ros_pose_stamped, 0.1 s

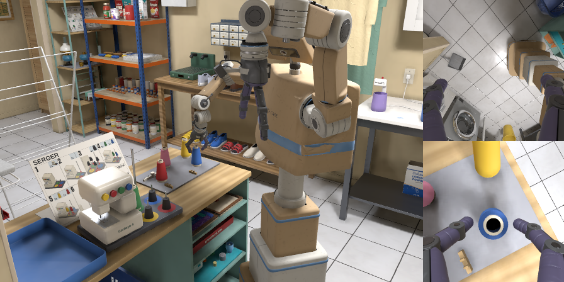R 261 -621 101, 7 -42 -90, -98 -18 0, 55, tips 0 -36 146, 0 36 146. L 328 460 614, 0 0 -100, 0 -100 0, 126, tips 0 75 146, 0 -74 147. Base. Camera 609 1259 906, -21 -91 -37, -97 23 -2
right_pose: {position: {x: 0.2605, y: -0.6212, z: 0.1007}, orientation: {x: 0.748, y: -0.626, z: 0.167, w: 0.141}}
right_gripper: {position: 0.0553}
right_thumb: {thumb_x: 0.0000, thumb_y: -0.0363, thumb_z: 0.1456}
right_index: {index_x: 0.0000, index_y: 0.0355, index_z: 0.1464}
left_pose: {position: {x: 0.3283, y: 0.4599, z: 0.6141}, orientation: {x: 1.000, y: 0.000, z: -0.001, w: 0.000}}
left_gripper: {position: 0.1261}
left_thumb: {thumb_x: 0.0000, thumb_y: 0.0746, thumb_z: 0.1460}
left_index: {index_x: 0.0000, index_y: -0.0741, index_z: 0.1465}
base: {forward: 0.0000, left: 0.0000, turn_left: 0.000}

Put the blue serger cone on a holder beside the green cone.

right_pose: {position: {x: 0.2606, y: -0.6211, z: 0.1012}, orientation: {x: 0.749, y: -0.626, z: 0.167, w: 0.140}}
right_gripper: {position: 0.0487}
right_thumb: {thumb_x: 0.0000, thumb_y: -0.0313, thumb_z: 0.1456}
right_index: {index_x: 0.0000, index_y: 0.0305, index_z: 0.1464}
left_pose: {position: {x: 0.3283, y: 0.4600, z: 0.6140}, orientation: {x: 1.000, y: 0.000, z: -0.001, w: 0.001}}
base: {forward: 0.0001, left: 0.0000, turn_left: 0.000}
